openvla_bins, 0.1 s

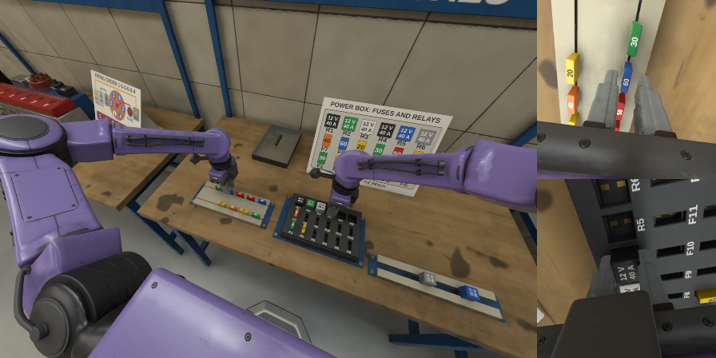R 212 100 638, 0 63 77, -34 73 -59, 27. L -148 30 702, 0 63 78, 35 -73 59, 22. Base. Head 22 51. Camera 624, 0 -63 -78

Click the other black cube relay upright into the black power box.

128 130 130 129 128 128 0 128 130 131 128 128 128 59 128 128 128 128 128
